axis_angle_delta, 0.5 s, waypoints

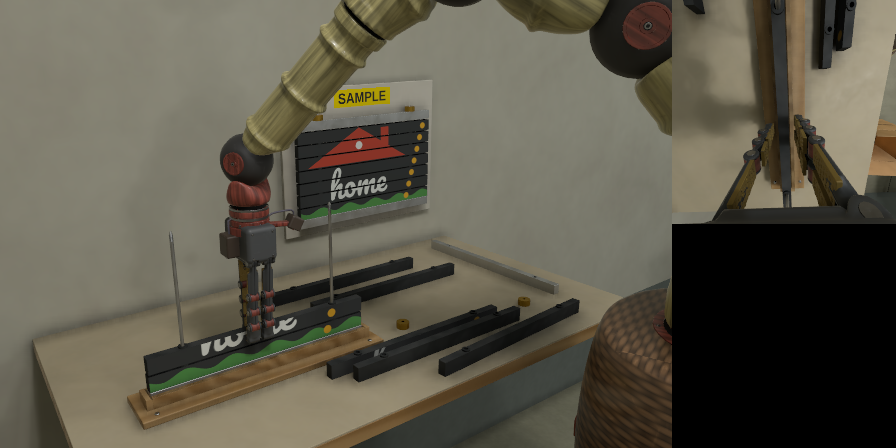R 689 185 96, 1 2 -100, -94 33 -1, 33. Base. Camera 20 820 538, 59 -76 -29, -80 -61 -2

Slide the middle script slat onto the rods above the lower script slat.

position: -2.5 -1.5 5.4; rotation: 0.21 -0.98 0.01 0.1; gripper: 2.1
base: 0.0 0.1 0.0
